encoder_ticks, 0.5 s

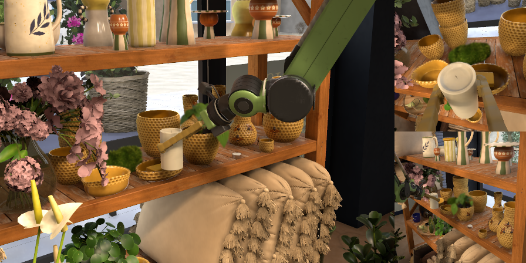R joints -33 24 150 -22 36 27, 699 356 117, 79 25 -56, 30 -95 0, 57. Torso joints 207. Camera -232 1081 450, 73 -64 -25, -66 -75 -1
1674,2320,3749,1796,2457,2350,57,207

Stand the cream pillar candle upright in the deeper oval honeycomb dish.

1717,2387,3685,2084,2422,2001,50,207
